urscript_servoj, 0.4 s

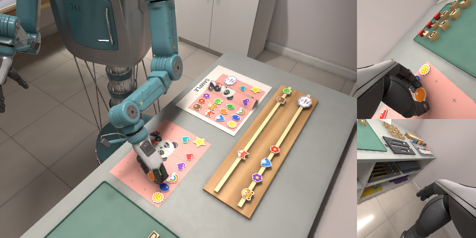R joints 27 10 -29 122 1 -104 31, 457 -121 171, 0 0 -100, 100 0 0, 96, tips 15 -12 123, 21 106 124, 4 106 125. L joints 24 14 -9 84 -19 -90 72, 502 377 21, 0 1 -100, -37 -93 -1, 32, tips 15 -22 124, 21 -69 125, 4 -69 125. Torso joints 360. Base. Camera 915 604 781, -65 -22 -73, -32 95 0
servoj([0.4711, 0.1731, -0.5121, 2.1314, 0.0179, -1.8190, 0.5413]) # right
rq_move(0) # right
set_thumb([0.015, -0.012, 0.123]) # right
set_index([0.021, 0.106, 0.124]) # right
set_middle([0.004, 0.106, 0.125]) # right
servoj([0.4131, 0.2498, -0.1518, 1.4715, -0.3391, -1.5729, 1.2484]) # left
rq_move(170) # left
set_thumb([0.015, -0.022, 0.124]) # left
set_index([0.021, -0.069, 0.125]) # left
set_middle([0.004, -0.069, 0.125]) # left
set_torso([0.360])
set_base([0.000, 0.000, 0.0000])

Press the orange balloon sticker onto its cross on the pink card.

servoj([0.4709, 0.1732, -0.5112, 2.1310, 0.0190, -1.8183, 0.5410]) # right
servoj([0.4163, 0.2428, -0.1548, 1.4545, -0.3430, -1.5564, 1.2582]) # left
rq_move(210) # left
set_thumb([0.016, -0.027, 0.123]) # left
set_index([0.021, -0.067, 0.125]) # left
set_middle([0.005, -0.066, 0.125]) # left
set_base([0.000, 0.000, -0.0001])
